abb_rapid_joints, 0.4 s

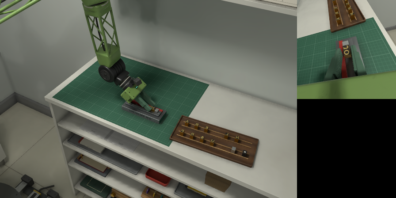R joints -8 62 111 -125 51 -7, 931 -41 43, 60 -57 -57, -69 -73 0, 24. Torso joints 814. Base. Camera 664 -960 924, 20 73 -65, 97 -25 1
MoveAbsJ [-7.5,61.7,111.2,-124.8,51.2,-7.3], vmax, fine, tool0;
g_MoveTo 23.9;
Set_torso [814.0];
Set_base [0.0,0.0,0.0];

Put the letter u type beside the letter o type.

MoveAbsJ [-7.2,59.9,111.5,-124.5,50.1,-8.3], vmax, fine, tool0;
g_MoveTo 30.0;
Set_base [0.1,0.2,0.0];
